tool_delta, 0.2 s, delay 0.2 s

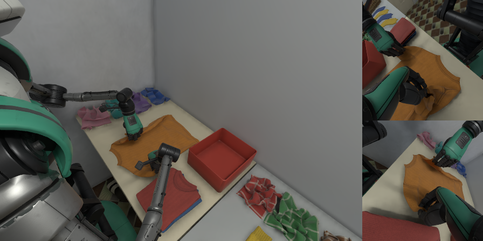R -61 668 453, 6 99 -9, -51 11 85, 0, tips 16 43 122, 20 58 124, 4 58 124, -13 55 122, -28 57 109. L -212 631 624, -22 93 29, -55 -36 75, 0, tips 16 -45 122, 20 -58 125, 4 -55 124, -13 -53 122, -28 -55 109. Base. Camera 707, 5 63 77, 100 -8 0

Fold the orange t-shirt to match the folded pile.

R500500500500500500499t501511495i500493498m500498500l500501500 L501470520494500501501t501490496i500509497m500502499r500500500l500500500 B500500500
